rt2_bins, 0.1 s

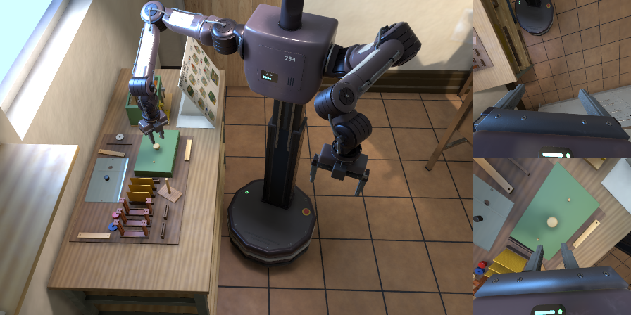R 294 -461 1023, -1 0 -100, -89 46 1, 35. L 544 285 1405, 0 0 -100, 0 100 0, 110. Base. Camera 1208 276 2266, -59 -24 -77, -37 93 -1

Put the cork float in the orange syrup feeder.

0 143 140 128 127 128 135 178 128 128 128 128 128 128 0 128 128 128
